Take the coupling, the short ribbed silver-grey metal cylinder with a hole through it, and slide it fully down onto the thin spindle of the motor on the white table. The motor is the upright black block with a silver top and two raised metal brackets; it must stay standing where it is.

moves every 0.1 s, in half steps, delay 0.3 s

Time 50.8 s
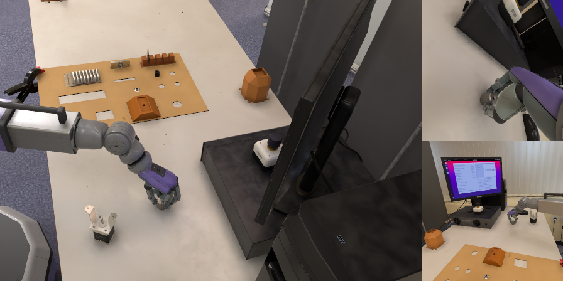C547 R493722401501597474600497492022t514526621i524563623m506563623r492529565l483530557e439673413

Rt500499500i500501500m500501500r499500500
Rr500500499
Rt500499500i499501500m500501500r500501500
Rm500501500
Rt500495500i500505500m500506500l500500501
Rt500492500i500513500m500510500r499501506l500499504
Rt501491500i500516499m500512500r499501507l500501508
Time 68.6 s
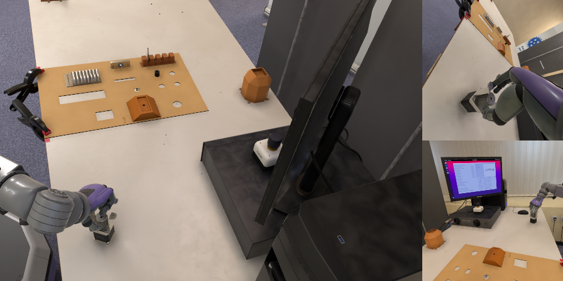C547 R457702376528596501507497600041t515520621i524575623m506575623r491531578l482532570e423656359

R500450502t500495501i500505500m500505500
R500462502t500497501i500503500m500503500
R500472502t500496500i500504500m500503500
R500484502m500502500
hold
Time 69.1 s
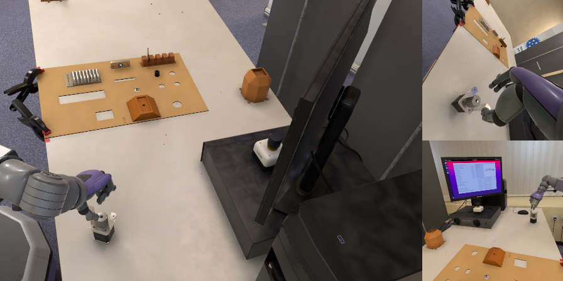C547 R457688375528596501507497600052t515514622i524581623m506581623r491531578l482532570e423645359

Rt500499500
hold
hold
hold
hold
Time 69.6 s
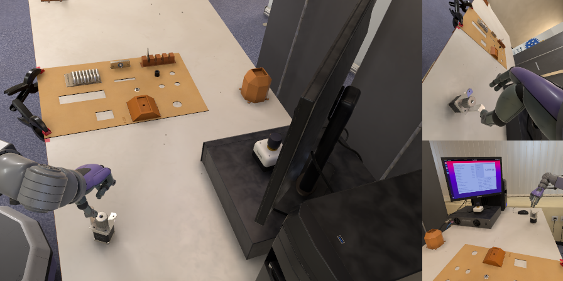C547 R457686376528596501507497600056t515512622i524583623m506583623r491531578l482532570e423643359

hold
hold
hold
hold
hold
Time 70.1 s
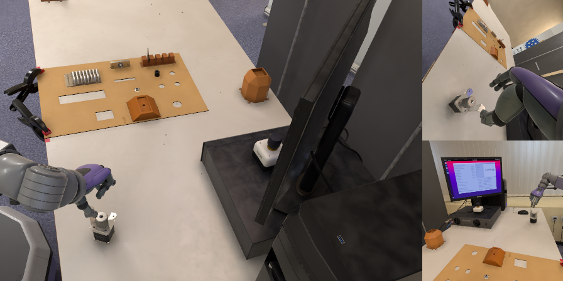C547 R457686376528596501507497600056t515512622i524583623m506583623r491531578l482532570e423643359

done
